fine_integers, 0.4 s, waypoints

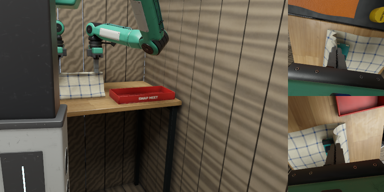R 570 -180 133, -5 -2 -100, -98 -20 6, 2. L 531 6 133, -6 -2 -100, 98 21 -6, 2. Base. Camera -715 -153 373, 94 -21 -28, -20 -98 5
57033,-18029,13280,23961,-19596,-491,234,53073,594,13345,-19567,-24107,834,227,0,0,0

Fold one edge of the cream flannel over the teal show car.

65925,-16234,9362,23638,-19333,-1003,290,61872,2264,9386,-19364,-23856,1428,281,4,8,-4
